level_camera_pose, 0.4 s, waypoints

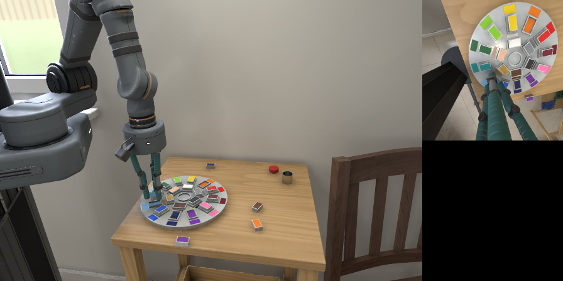R -175 447 674, 0 100 1, 95 -1 33, 23. Base. Camera 500, -2 41 91, 100 4 0
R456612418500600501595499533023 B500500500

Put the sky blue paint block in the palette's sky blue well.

R456614418500600501595500532020
